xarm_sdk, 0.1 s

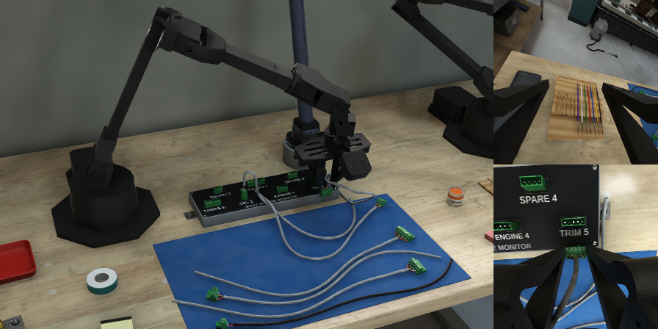R 174 -34 45, -15 3 -99, 0 100 3, 25. L 281 487 193, 81 -20 -55, -3 -95 31, 66. Camera 1178 -603 785, -80 31 -52, 36 93 1
right.set_servo_cartesian([173.6, -33.8, 45.5, 178.5, -8.8, -179.7])
right.set_gripper_position(324)
left.set_servo_cartesian([281.4, 486.8, 192.7, 150.8, -50.8, 21.7])
left.set_gripper_position(850)

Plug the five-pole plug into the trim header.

right.set_servo_cartesian([173.3, -33.8, 45.5, 178.6, -8.9, -179.7])
right.set_gripper_position(185)
left.set_servo_cartesian([281.5, 486.8, 192.9, 150.9, -50.9, 21.7])
